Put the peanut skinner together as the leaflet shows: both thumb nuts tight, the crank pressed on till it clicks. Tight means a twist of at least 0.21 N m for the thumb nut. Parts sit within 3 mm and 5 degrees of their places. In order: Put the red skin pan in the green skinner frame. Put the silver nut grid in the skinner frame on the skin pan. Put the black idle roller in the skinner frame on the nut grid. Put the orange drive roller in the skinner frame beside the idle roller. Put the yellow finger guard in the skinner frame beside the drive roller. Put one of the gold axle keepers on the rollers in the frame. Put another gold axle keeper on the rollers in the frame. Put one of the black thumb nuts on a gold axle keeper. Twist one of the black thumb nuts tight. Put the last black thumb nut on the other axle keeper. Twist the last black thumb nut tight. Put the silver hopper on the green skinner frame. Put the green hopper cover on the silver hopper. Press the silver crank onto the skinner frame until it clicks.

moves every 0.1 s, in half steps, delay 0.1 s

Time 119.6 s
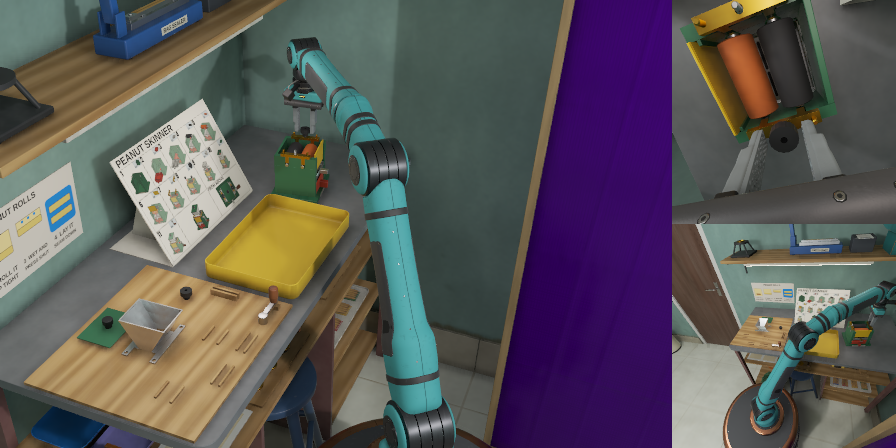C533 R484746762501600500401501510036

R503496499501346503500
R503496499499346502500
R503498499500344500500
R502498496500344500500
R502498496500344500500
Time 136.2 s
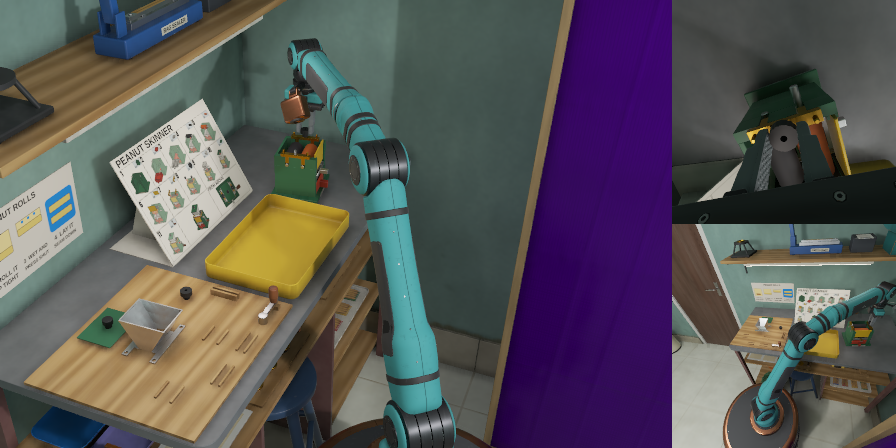C533 R484747762500600500592500460026

R501496498500654500500
R501496498500654500500
R502496496500656500500
R502496496500656500500
R502496496500656500500
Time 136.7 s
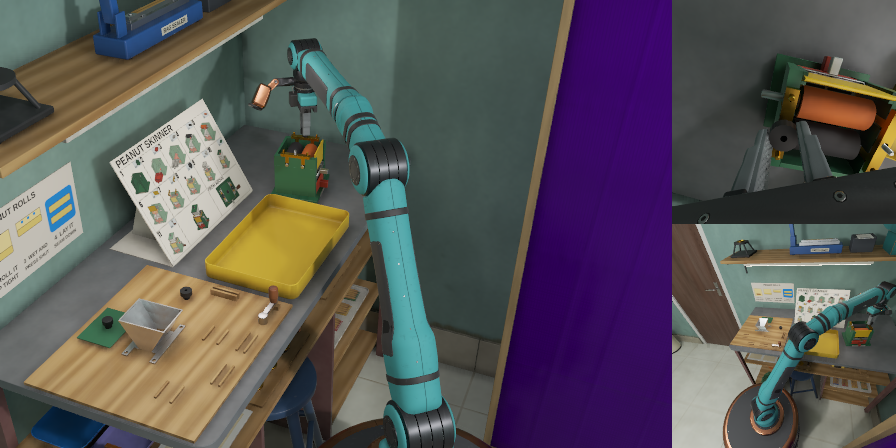C533 R484747762500600500503500400026

R502496496500654500500
R502496496500654500500
R502496496500654500500
R502496496500656500500
R502496496500656500500
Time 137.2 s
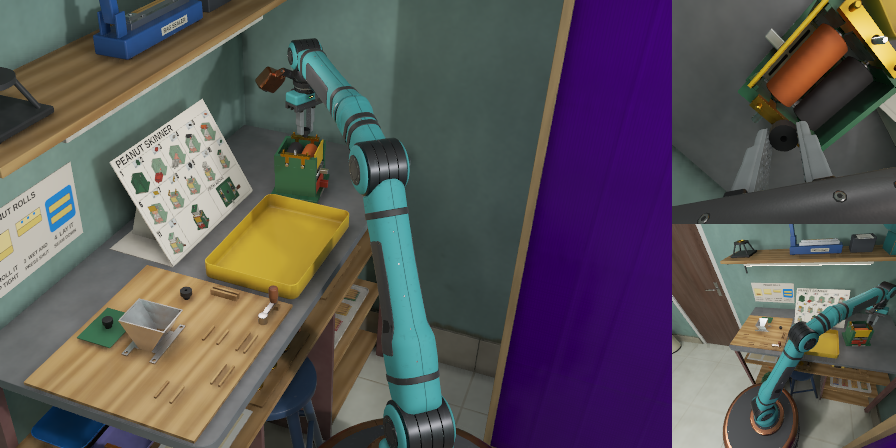C533 R484747762500600500423500437026

R502496496500656500500
R502496496500654500500
R500496496500654500500
R500496496500654500500
R500496496500656500500
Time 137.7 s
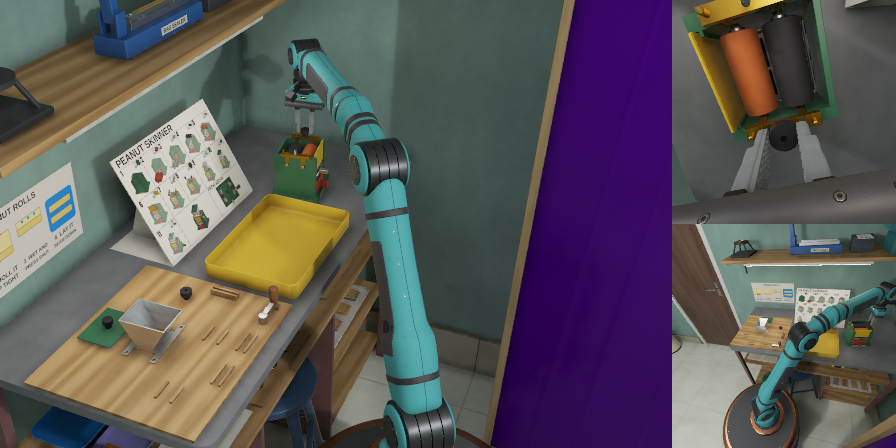C533 R484747763500600500406500533026

R500496496500656500500
R500496496500656500500
R500496496500654500500
R500496496500654500500
R499496497500654500500
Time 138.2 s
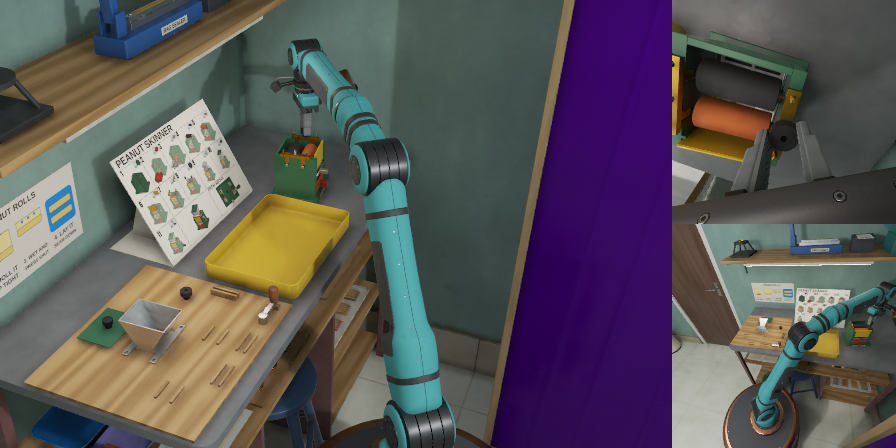C533 R484747762500600500479500598026

R499494497499656502500
R499494497499656502500
R499494497499634502500
R499494497499592502500
hold
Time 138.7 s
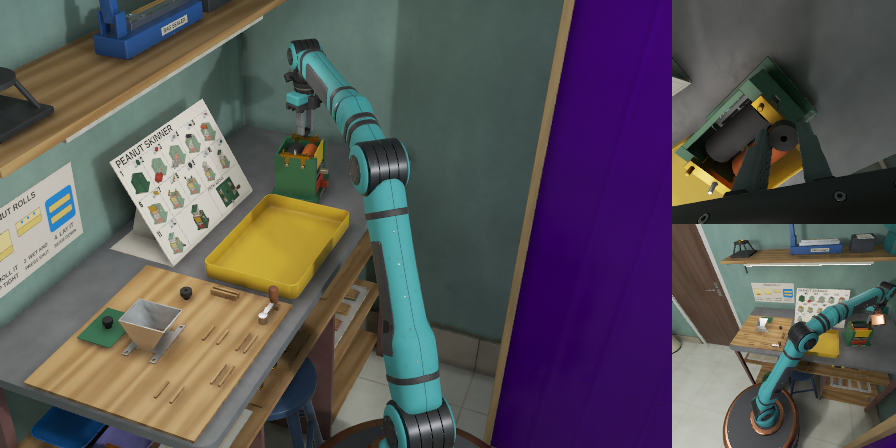C533 R484747762501600500577500564026

hold
hold
hold
hold
R501494498502452501510
